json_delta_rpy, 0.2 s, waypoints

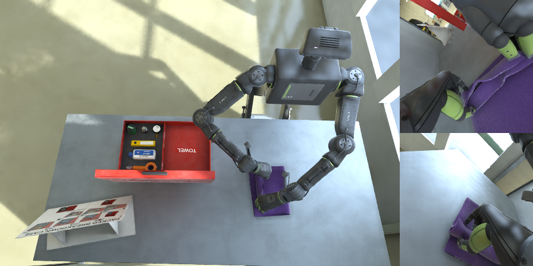R 407 -149 861, 0 1 -100, -6 100 1, 24, tips 15 19 124, 15 74 125, 7 43 74, -10 40 65, -21 39 60. L 587 -144 861, 25 1 -97, -5 100 0, 25, tips 15 -19 124, 15 -74 125, 6 -44 74, -10 -41 65, -22 -39 57. Base. Camera 812 -476 2278, -40 0 -92, -3 100 2

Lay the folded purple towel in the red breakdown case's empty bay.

{"right": {"position": {"x": 1.1, "y": -0.9, "z": 11.8}, "grip": 0.36, "thumb": {"thumb_x": -0.1, "thumb_y": -6.4, "thumb_z": -0.1}, "index": {"index_x": 0.0, "index_y": 8.0, "index_z": 0.0}, "middle": {"middle_x": 0.0, "middle_y": 0.0, "middle_z": 0.1}, "ring": {"ring_x": 0.0, "ring_y": 0.0, "ring_z": 1.0}, "little": {"little_x": 0.6, "little_y": 0.2, "little_z": -0.6}}, "left": {"position": {"x": 0.4, "y": -1.9, "z": 12.4}, "grip": 0.36, "thumb": {"thumb_x": -0.1, "thumb_y": 6.5, "thumb_z": -0.1}, "index": {"index_x": -0.2, "index_y": -6.8, "index_z": -0.1}, "middle": {"middle_x": 0.0, "middle_y": -0.1, "middle_z": 1.2}, "ring": {"ring_x": -0.1, "ring_y": -0.2, "ring_z": -0.2}, "little": {"little_x": 0.0, "little_y": 0.0, "little_z": 2.0}}, "base": {"forward": -0.1, "left": 0.0, "turn_left": 0.0}}
